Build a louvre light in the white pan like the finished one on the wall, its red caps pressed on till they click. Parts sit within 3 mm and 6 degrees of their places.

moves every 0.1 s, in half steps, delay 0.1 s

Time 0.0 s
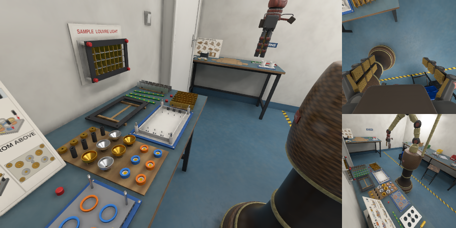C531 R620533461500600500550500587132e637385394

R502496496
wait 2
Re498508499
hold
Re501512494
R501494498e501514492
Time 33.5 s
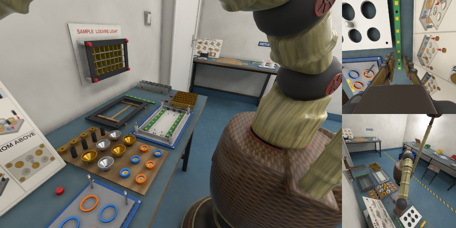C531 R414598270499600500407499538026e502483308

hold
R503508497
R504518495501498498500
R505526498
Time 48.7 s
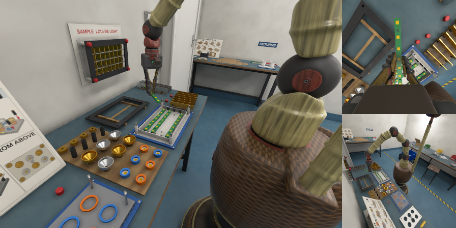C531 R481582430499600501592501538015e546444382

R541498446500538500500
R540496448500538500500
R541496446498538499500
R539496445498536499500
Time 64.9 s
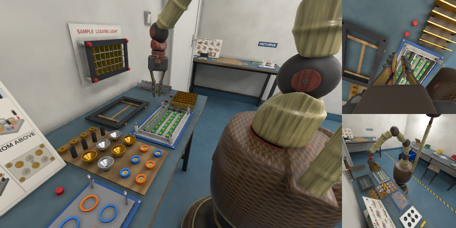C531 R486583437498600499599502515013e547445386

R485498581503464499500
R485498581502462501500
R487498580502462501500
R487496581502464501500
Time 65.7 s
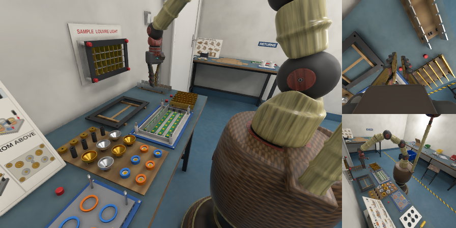C531 R478584472499600499576501565013e540460406

R485496579502464501500
R485496581502464501500
R485498581502462501500
R485506574502464501500
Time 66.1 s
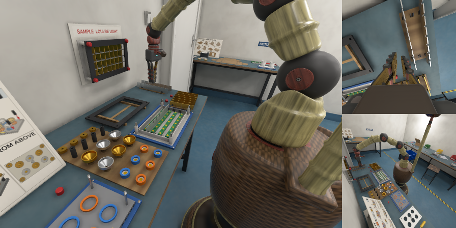C531 R475583490499600499554501584013e536470417

R488518567502468501500
R491526546504478502500
R495530522504490502500
R501522503
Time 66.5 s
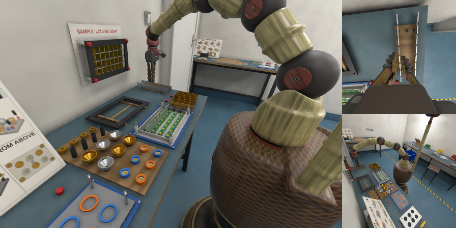C531 R472589501499600500539501592013e534481424

hold
hold
R501496498500500500500
hold
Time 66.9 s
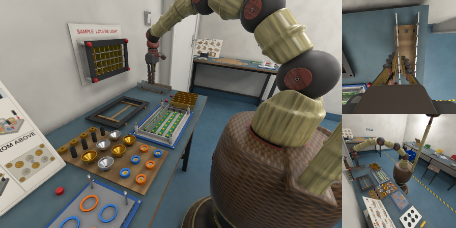C531 R473591501499600500539500592013e534482424

hold
R500504496
R501512494501498498500
R501522494
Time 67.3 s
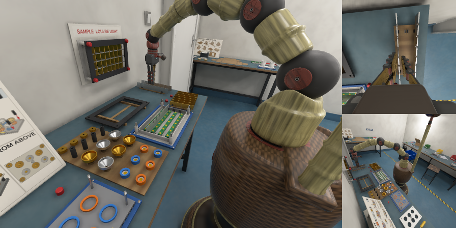C531 R473592501499600500539500592013e533483424

R499526497
R501524498
R502516496
R502506496
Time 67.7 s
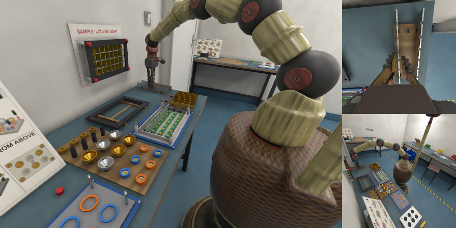C531 R472598501500600500539500592013e532486425

R502500496502500501500
hold
R501496498500500500487
hold
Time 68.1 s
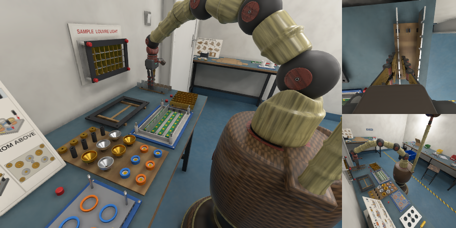C531 R473599501500600500539500592013e532486425

hold
R502496496
hold
hold
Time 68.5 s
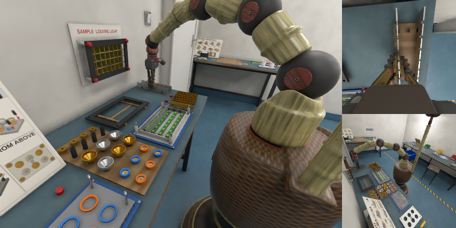C531 R473599501500600500539500592003e532486425

hold
hold
hold
hold
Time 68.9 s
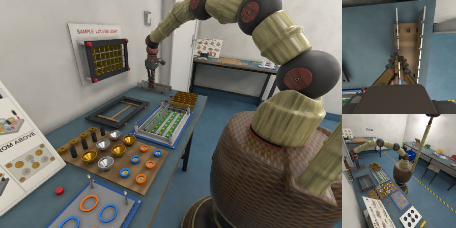C531 R473599501500600500539500592002e532486425

R501488498
R501476498
R502454496
R502434496
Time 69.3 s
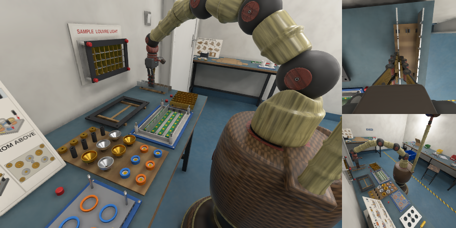C531 R473595501500600500539500592002e533483424

R505422485500506500500
R511420459500516500500
R516436437500526500500
R521464422500532500500
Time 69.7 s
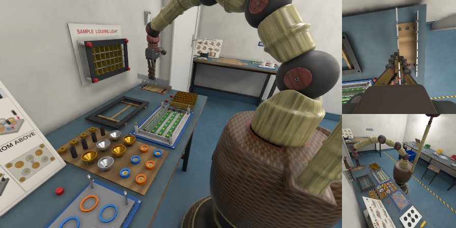C531 R474579494499600501549500587002e537470417

R523490416501536498500
R523498416501536498500
R521496416500536500500
R524496414500536500500
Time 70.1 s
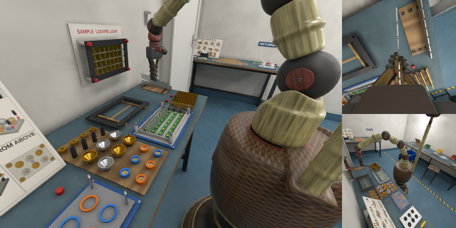C531 R479579476499600502570499571002e541458406

R524494414500536500500
R524494414500536500500
R524494414500536500500
R524496414498536499500
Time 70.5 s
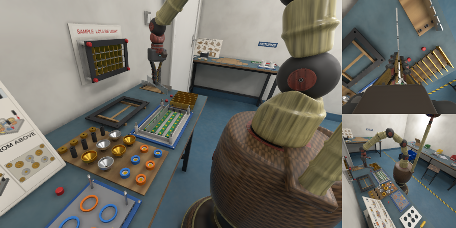C531 R484579458500600504587499550002e546449395

R523496416500536500500
R523496416499536502500
R523496416499536502500
R524496414500538500500
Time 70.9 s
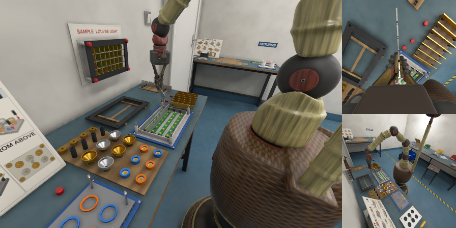C531 R489579440499600504597500524002e551442384

R524496414500538500500
R523496416499536502500
R525496417499536502500
R525496417500536500500
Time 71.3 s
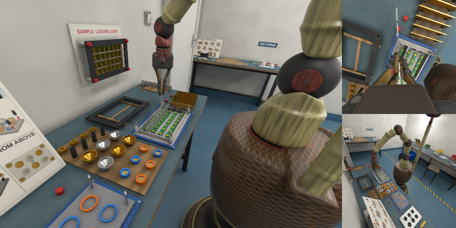C531 R494578422500600505600501496002e556437373

R525500417500536500500
R522504418499536502500
R522522429499532502500
R517548446499524502500
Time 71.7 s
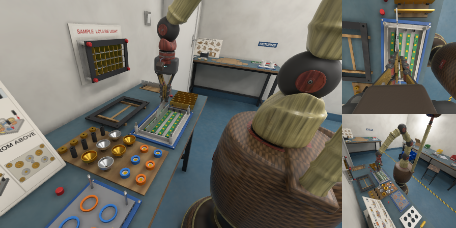C531 R499581404500600506596502471002e560435365

R511560470497514501500
R505548489
R503526497
hold
